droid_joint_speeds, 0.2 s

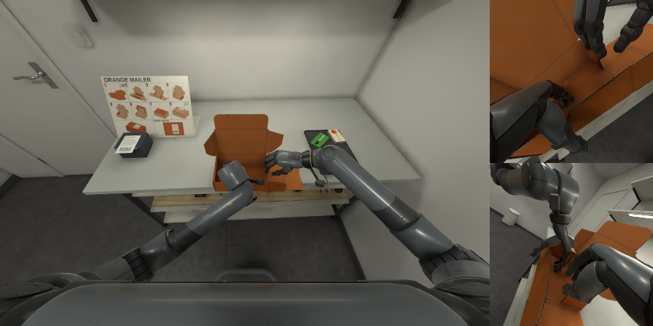R joints 11 49 -23 112 97 -51 -54, 501 -107 906, 13 43 -89, 24 86 45, 14, tips 17 31 124, 25 62 124, 6 62 124, -14 63 120. L joints 13 16 -49 109 -5 -86 55, 476 22 843, -10 1 -100, -100 -1 10, 77, tips 16 0 124, 28 -94 124, 6 -93 124, -17 -93 121. Torso joints 697. Base. Head 0 52. Camera 120 -1 1445, 62 0 -79, 0 -100 0

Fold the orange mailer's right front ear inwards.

[-0.47, 0.15, 0.66, 0.01, 0.86, -0.46, -0.75, 0.85, 0.000, 0.000, 0.000, 0.000, 0.000, 0.000, 0.000, 0.000, 0.000, 0.000, -0.002, 0.006, 0.00, 0.00, -0.01, 0.01, -0.01, -0.01, 0.01, 0.14, 0.000, 0.000, 0.000, 0.000, 0.000, 0.000, 0.000, 0.000, 0.000, 0.000, 0.000, 0.000, 0.000, 0.000, 0.000, 0.00, 0.00, 0.00]
